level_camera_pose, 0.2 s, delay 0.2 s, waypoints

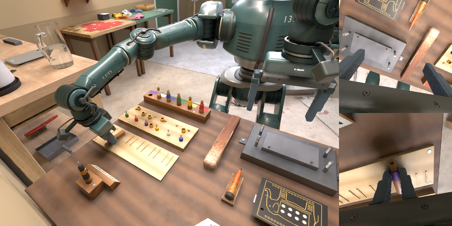R -221 437 431, 17 96 23, -79 -1 62, 17. L 236 255 327, 0 100 0, -93 0 37, 110. Base. Camera 455, -3 61 79, 100 5 0
R445609358517596523421499562017 L559564332500600500407500537110 B500500500

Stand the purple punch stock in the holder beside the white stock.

R445608358517596523421499562000 B499500500
